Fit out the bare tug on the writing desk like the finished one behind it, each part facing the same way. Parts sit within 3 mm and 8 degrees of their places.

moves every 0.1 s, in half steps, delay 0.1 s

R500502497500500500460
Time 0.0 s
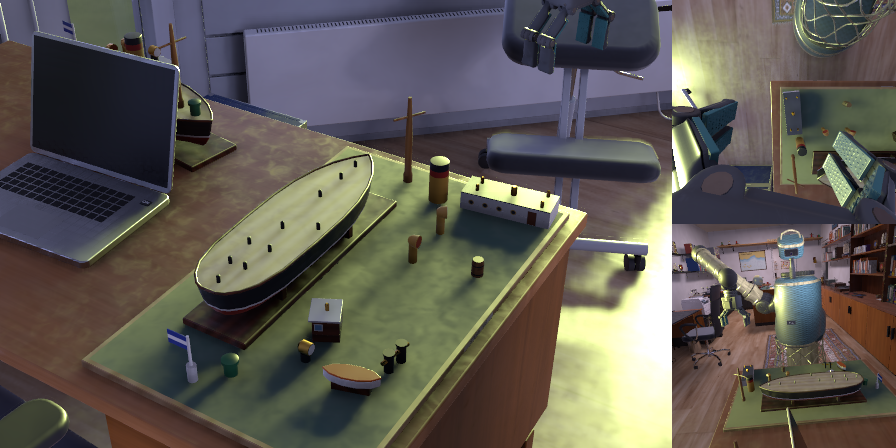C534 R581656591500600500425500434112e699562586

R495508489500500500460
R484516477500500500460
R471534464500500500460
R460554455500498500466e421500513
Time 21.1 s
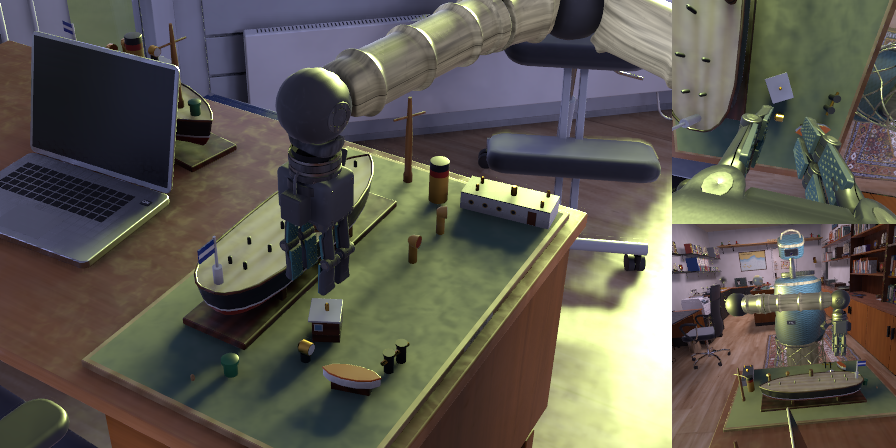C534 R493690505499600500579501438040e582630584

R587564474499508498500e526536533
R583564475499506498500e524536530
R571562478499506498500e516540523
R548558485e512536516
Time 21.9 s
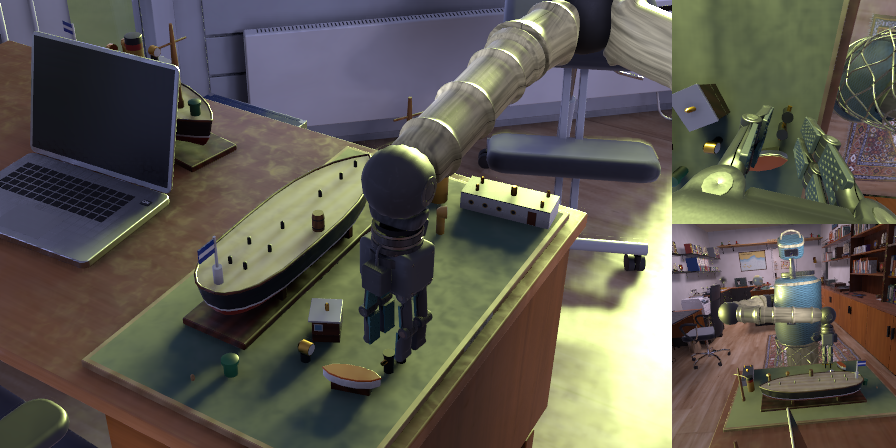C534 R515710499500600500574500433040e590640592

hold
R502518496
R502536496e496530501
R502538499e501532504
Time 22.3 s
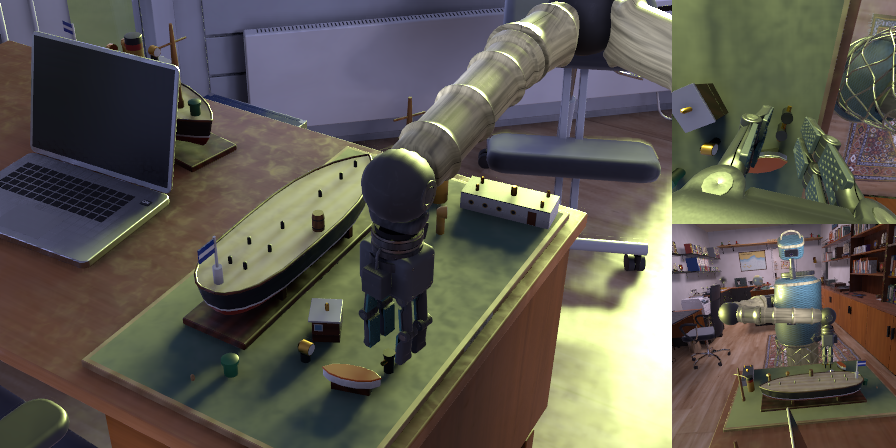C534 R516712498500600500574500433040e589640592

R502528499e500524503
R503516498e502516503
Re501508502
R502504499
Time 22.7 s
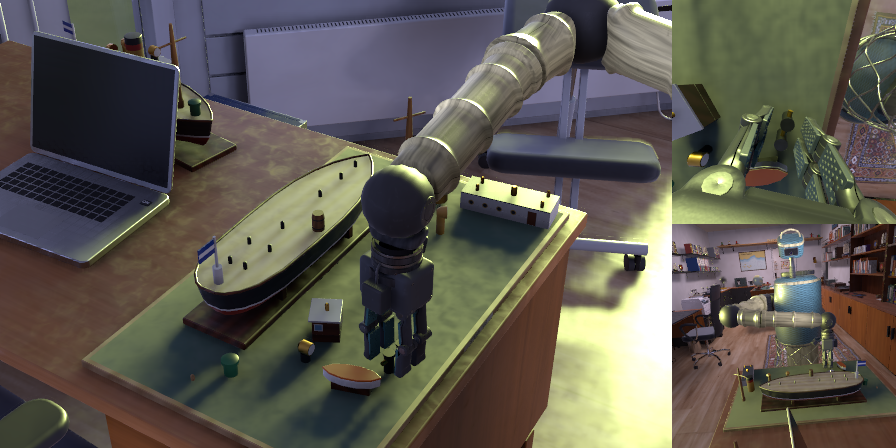C534 R516718498500600500574500433040e589644592

R500498500500500500460
R502502499
hold
hold
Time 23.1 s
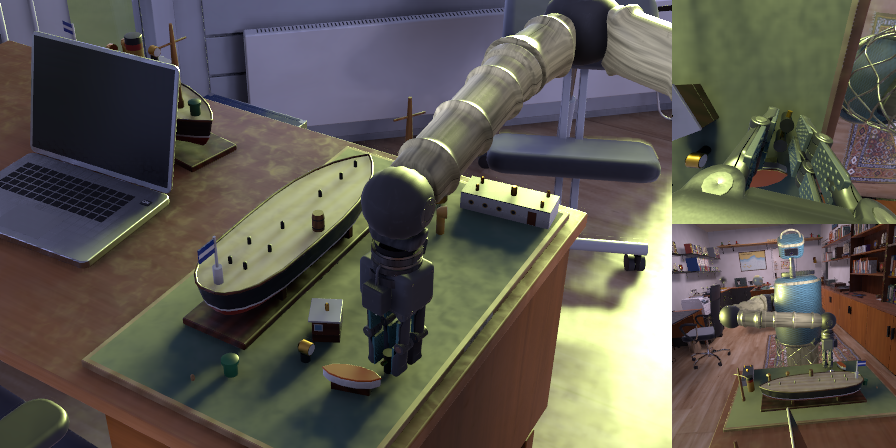C534 R516717498500600500574500433015e589644592

hold
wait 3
R500482500
R494464502501504502500
R475452513501520502500e503484500
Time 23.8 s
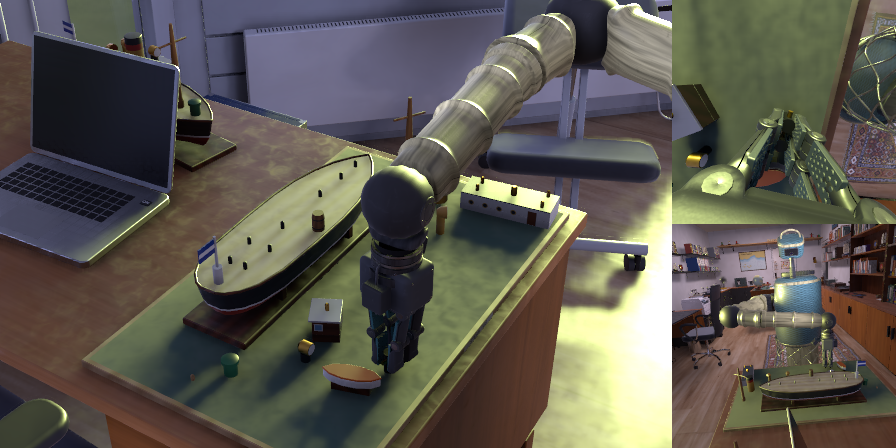C534 R515716499500600500574500433014e589643592

R452452525500538500500e495488494
R433454536499552498500e489488488
R423452541500558500500e487482485
R421452545501560502500e484480482
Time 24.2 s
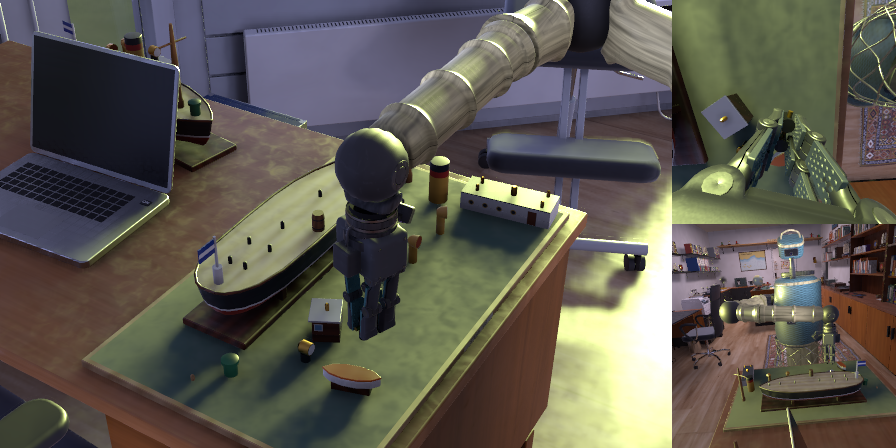C534 R504704505501600499551499414014e587636590

R418452544501562502500e482480478
R418456544501564502500e476484473
R417458545501564502500e473486470
R417464545501566502500e471490467
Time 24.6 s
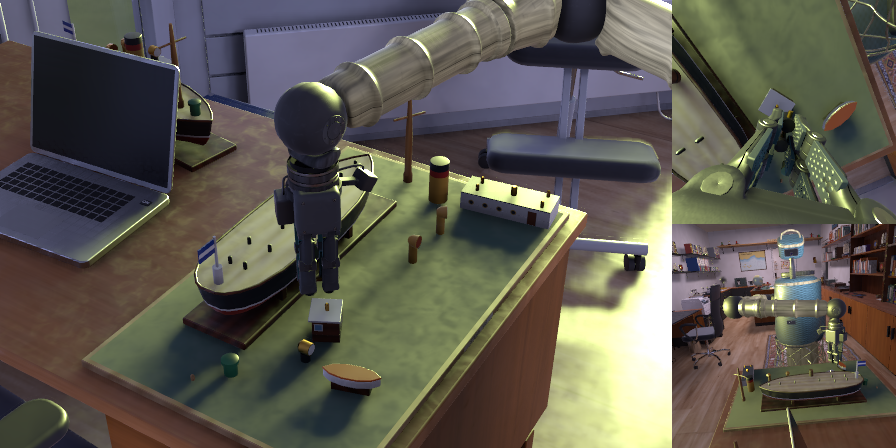C534 R488695514501600500512499401014e584632586

R417472545502566503500e469494463
R418484544502562503500e462502458
R426496541501556502500e462510458
R450516526501540502500e471520469
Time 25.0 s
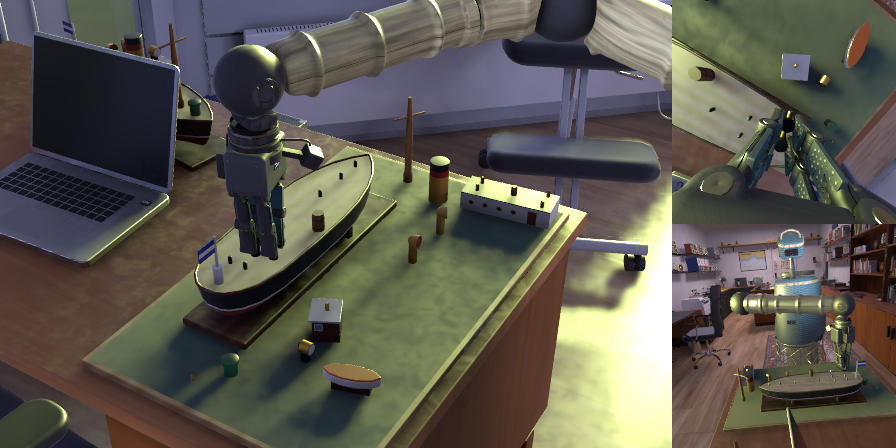C534 R469689524501600500464500407014e578629578

R475528513502522503500e481524484
R494522505
R500508500
R500500497500500500500
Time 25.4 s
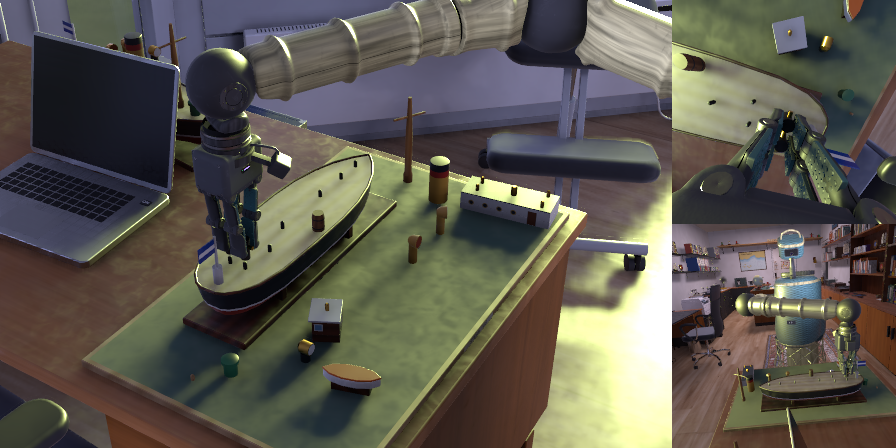C534 R462692528500600500446500416014e574631574

hold
hold
R502502499
R502504499
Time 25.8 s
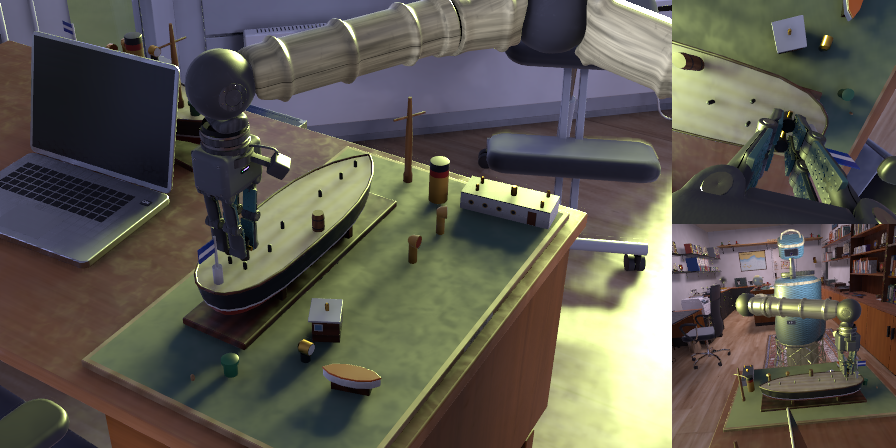C534 R462692528500600500446500416014e574631574

R502506499500498500500
R502508499
R502510499
R502512499
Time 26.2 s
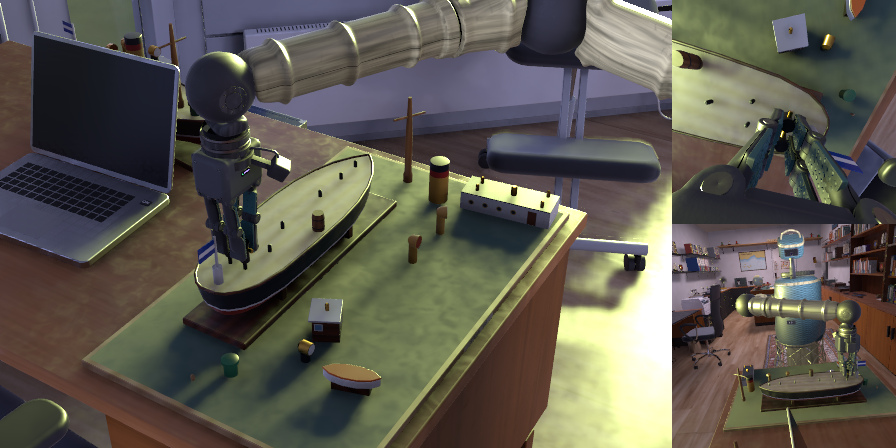C534 R462694528500600500447500415014e574631574

R502512499
R502512499
R502510499
R502512499
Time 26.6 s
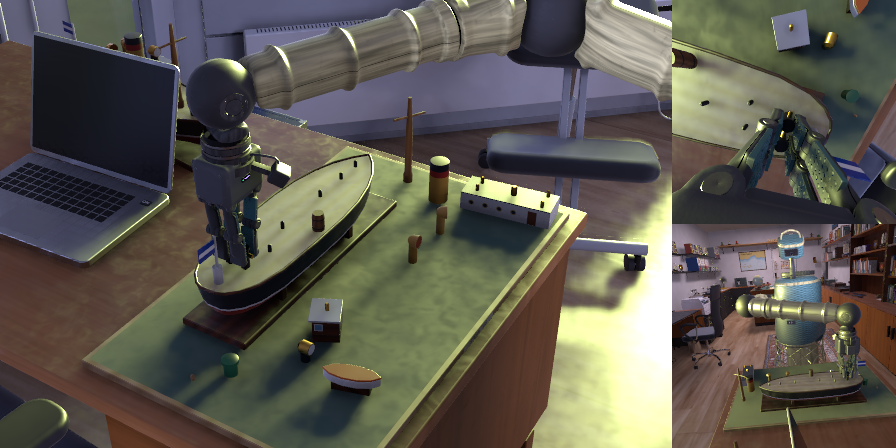C534 R462696528500600500447500415014e574632574

R502512499
hold
hold
R502502499
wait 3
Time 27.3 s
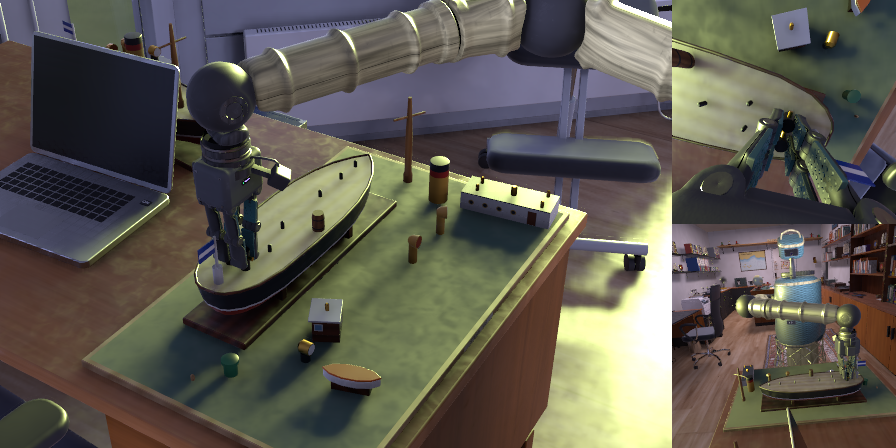C534 R462697528500600500447500415014e574632574

R502502499500500500516
hold
hold
hold
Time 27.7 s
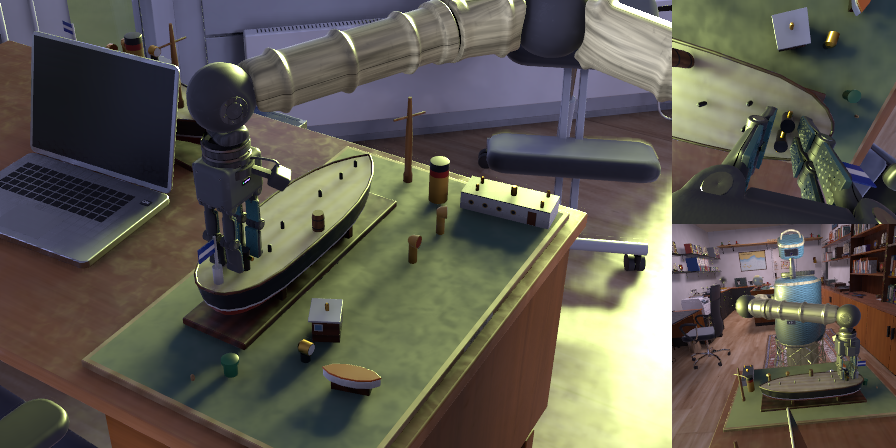C534 R462697528500600500447500415030e574633574

R502492499
R500474497
R502448496e496484491
R502418496e500472490
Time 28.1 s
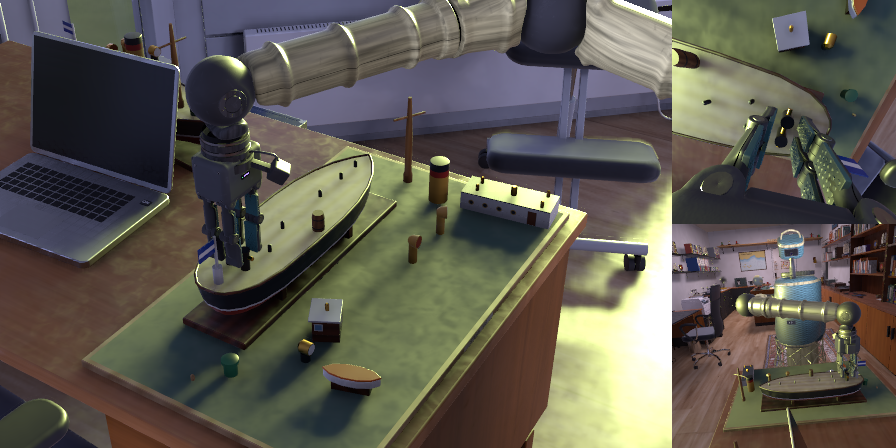C534 R462692528500600500447500415030e574629574

R508406494e500466490
R520422480500496500500e504470495
R536450461500492500521e511480505
R555486443502488499500e515494514
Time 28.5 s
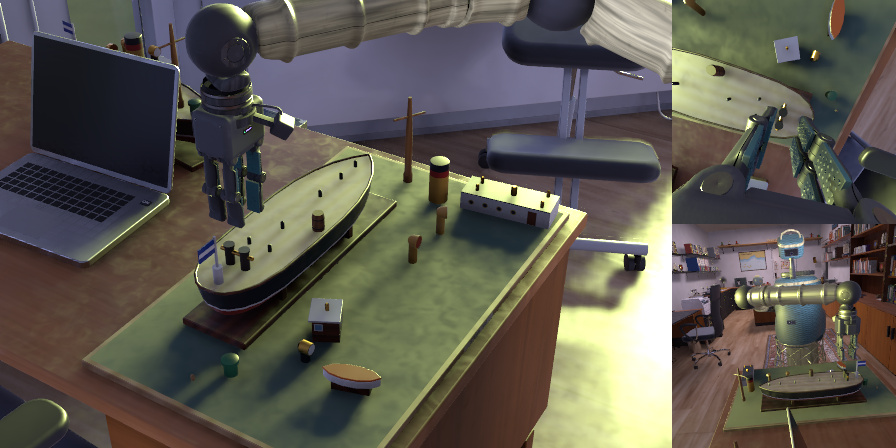C534 R466675524500600500449500414031e576621574

R567520432502486499500e510510517
R568546431500486500500e511522522
R565562433499486498500e506532518
R564570434499486498500e501538514
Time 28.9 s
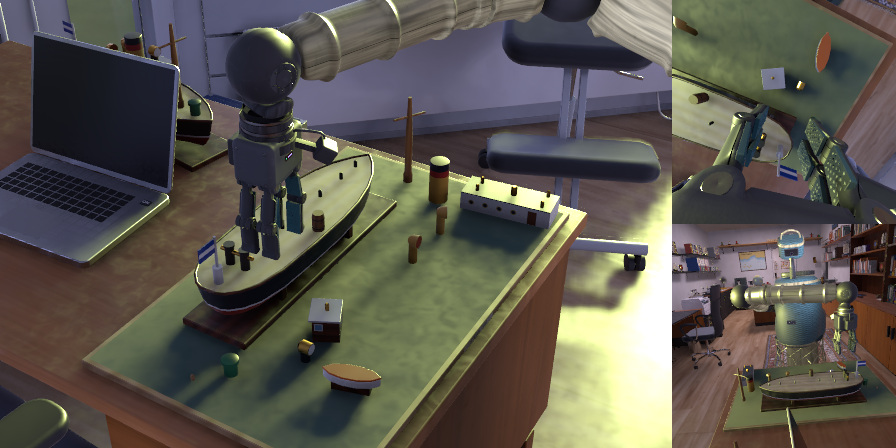C534 R478681511499600501457500410051e579621577

R564570434499486498500e499540513
R565570433499488498500e497540510
R564570434499488498500e495542506
R559570438500486500500e491540501
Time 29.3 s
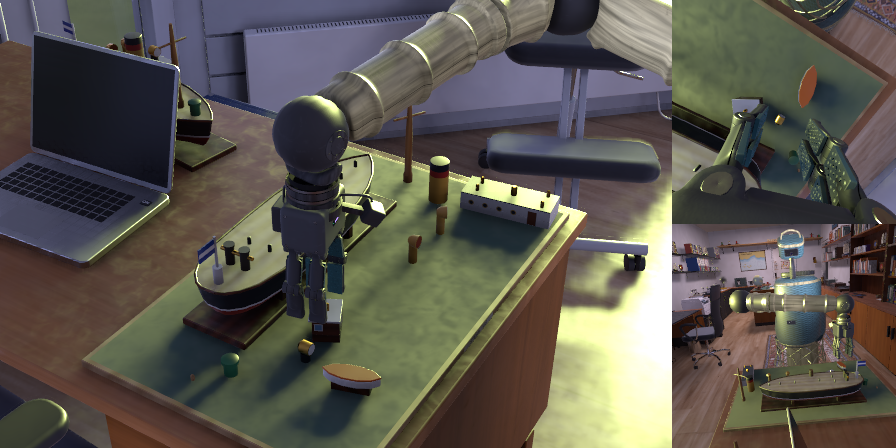C534 R492696498500600500466500406051e579627579

R550568447500488500500e494536502
R536560464e493538500
R517546483499496498500
R507524493
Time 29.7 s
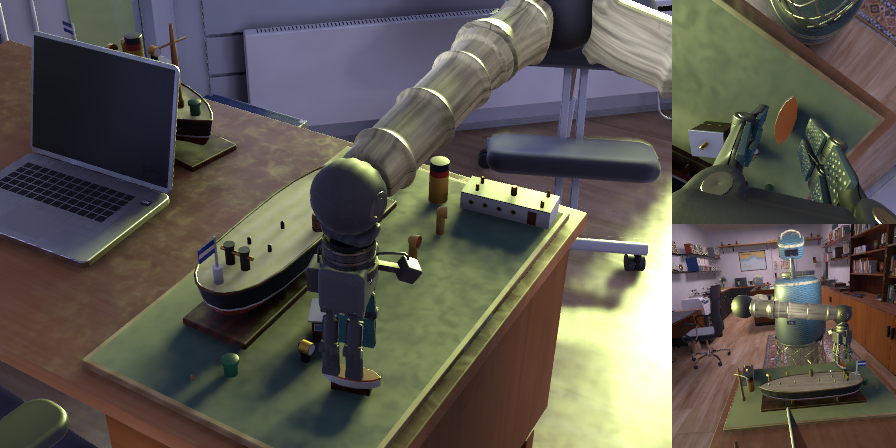C534 R501710488500600500473500404051e577634579

hold
hold
hold
R498518501500504500500
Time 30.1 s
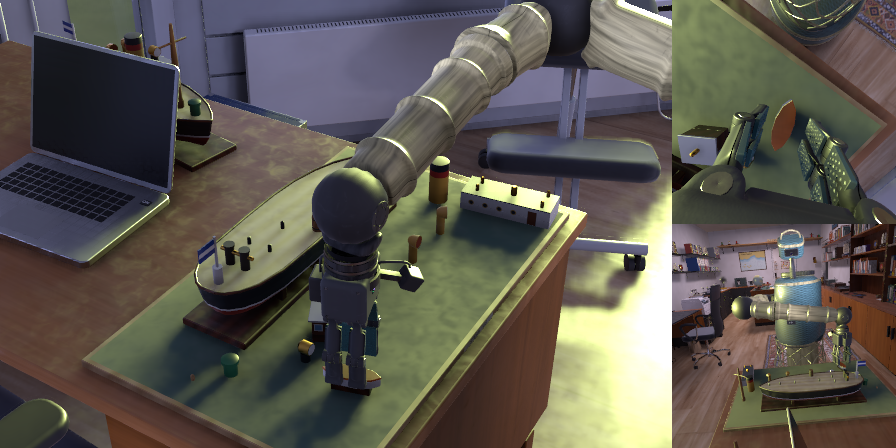C534 R501711488500600500474500403051e577634579

R498532501500506500500
R500532500e497530502
R502524499
R502514499
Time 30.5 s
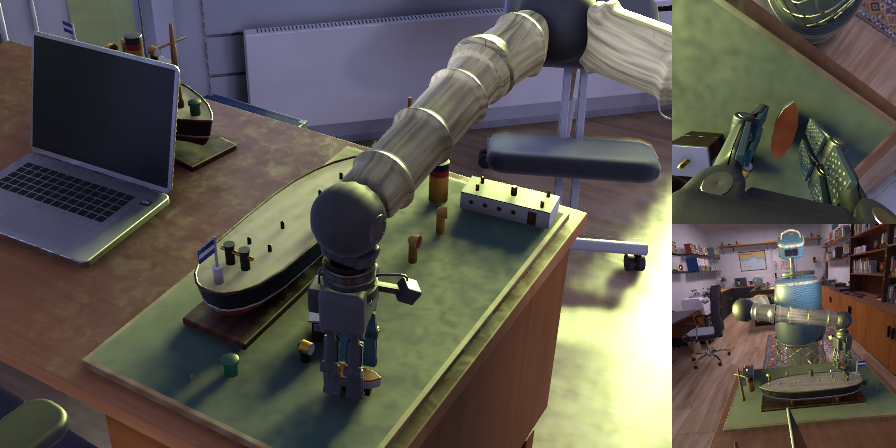C534 R501717488500600500471500404051e577637579

hold
hold
R502500499501500502460
R502500499501500502460
R502500499500500500460
